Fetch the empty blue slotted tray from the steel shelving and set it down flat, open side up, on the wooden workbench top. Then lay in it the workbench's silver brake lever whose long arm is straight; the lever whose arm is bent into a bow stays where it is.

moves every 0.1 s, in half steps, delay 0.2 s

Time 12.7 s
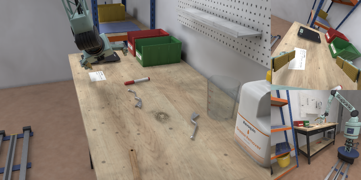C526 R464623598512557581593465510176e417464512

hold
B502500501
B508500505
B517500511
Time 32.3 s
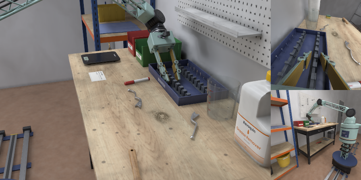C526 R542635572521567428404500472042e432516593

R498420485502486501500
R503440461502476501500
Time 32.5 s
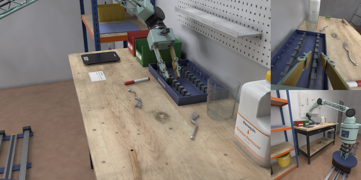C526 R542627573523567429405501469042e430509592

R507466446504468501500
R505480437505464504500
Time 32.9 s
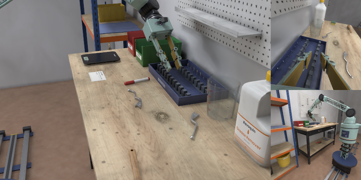C526 R543618564535568435412501453042e422491582

R507490438507462506497
R506492435507464506500
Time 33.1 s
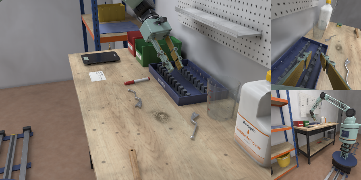C526 R544617557543569442420500440042e419483575

R505494437507464506500
R506494435506462508500
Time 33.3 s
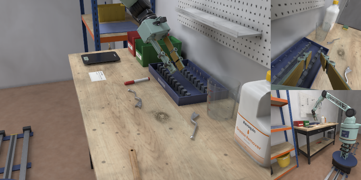C526 R545616551549571449429499430042e417477567

R506496435504462507500
R506496433505462505500
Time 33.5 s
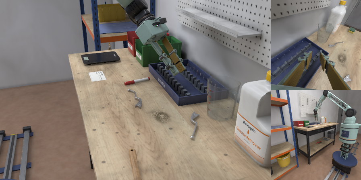C526 R545615542555573459442498419039e415472559

R508496434505462504500
R508496429505462504500
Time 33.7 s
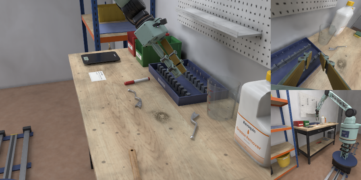C526 R546615537558574465451498413039e413469551

R507498431503462503500
R505502431503462503500
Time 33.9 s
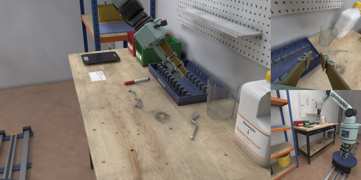C526 R547614528561575477466498406039e412467542

R505504433505462505500
R507502431503462503500
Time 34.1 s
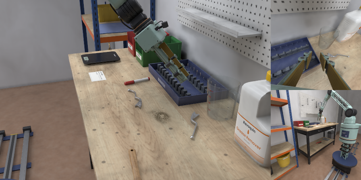C526 R547614521563576486480498402039e411466534

R511496432504460501497
R512498435502460499500
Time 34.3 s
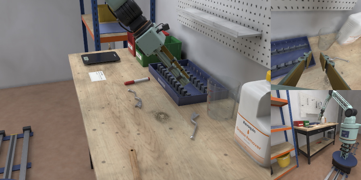C526 R548615514563577495494499400039e411466525

R514498435503462497500
R512498437503462497500
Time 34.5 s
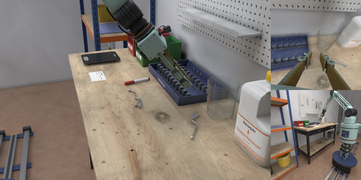C526 R548615507563577504508499400036e411467516

R508502436502462499500
R505504437502462499500
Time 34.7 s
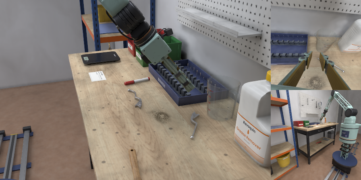C526 R549615502563577511519499402036e412469508

R506506441502462499500
R506504443503462497500
